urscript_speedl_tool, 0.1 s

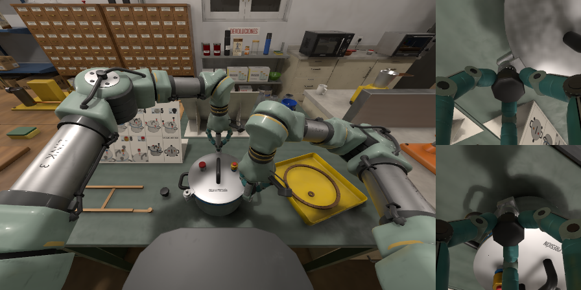R 101 403 239, 0 100 0, -100 0 1, 28, tips 0 -22 145, 20 9 145, -18 14 145. L 4 404 446, 0 100 0, -6 0 -100, 28, tips 0 22 145, 18 -13 145, -20 -10 145. Base. Head 0 42. Camera 567, 0 68 74, 100 0 0

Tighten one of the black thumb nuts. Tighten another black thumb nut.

speedl(in_tool([0.000, 0.000, 0.000, 0.00, 0.00, 0.35]), a=5) # right
rq_move(231) # right
set_thumb([0.000, 0.000, 0.000]) # right
set_index([0.000, 0.000, 0.000]) # right
set_middle([0.000, 0.000, 0.000]) # right
speedl(in_tool([0.000, 0.000, 0.000, 0.00, 0.00, 0.00]), a=5) # left
rq_move(231) # left
set_thumb([0.000, 0.000, 0.000]) # left
set_index([0.000, 0.000, 0.000]) # left
set_middle([0.000, 0.000, 0.000]) # left
set_base([0.000, 0.000, 0.00])
set_head([0.00, 0.00])
